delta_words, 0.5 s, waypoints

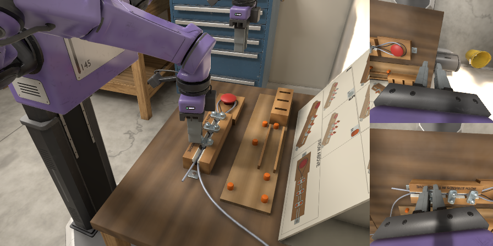R 4 413 500, 0 100 0, 17 0 99, 12. L 152 329 809, 0 100 0, 43 0 90, 20. Base. Camera 472, -3 60 80, 100 5 0

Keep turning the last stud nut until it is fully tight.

R right 8 away 9 cw 70 close 12 L right 0 B500500500
